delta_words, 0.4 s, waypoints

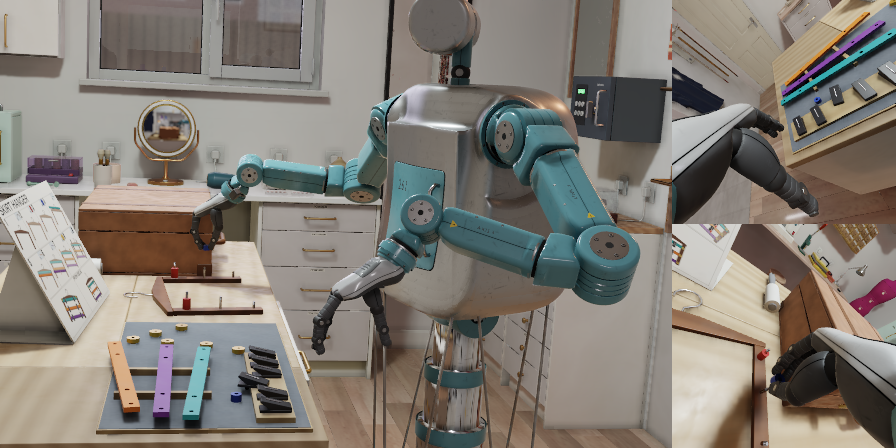R -304 428 2305, 0 100 0, -94 0 33, 9, tips 15 35 124, 24 59 125, 6 61 125. L 47 404 1409, 0 100 0, 91 0 41, 96, tips 15 12 123, 21 -106 124, 4 -106 125. Base. Camera 530, 1 15 99, 100 -5 0

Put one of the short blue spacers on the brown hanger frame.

R left 6 down 22 away 20 cw 1 close 9t501510497i499496499m500495498 L left 1 up 1 B500500500
